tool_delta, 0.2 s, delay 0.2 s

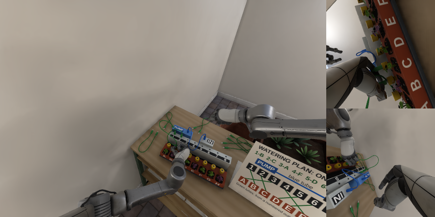R 293 557 505, -7 86 50, -96 -20 20, 14, tips 15 29 134, 16 73 135, 7 47 80, -11 43 71. L 79 723 457, -40 35 85, -91 -1 -42, 0, tips 18 -39 123, 19 -60 124, 7 -49 67, -11 -47 60. Base. Head 0 42. Camera 818, 0 67 74, 100 0 0

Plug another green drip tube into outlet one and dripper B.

R499500501500500500499t500499500i500500501m500500500r500500500 L510501504500500501500t504470484i506527481m500500500r500500500 B500500500 E499500
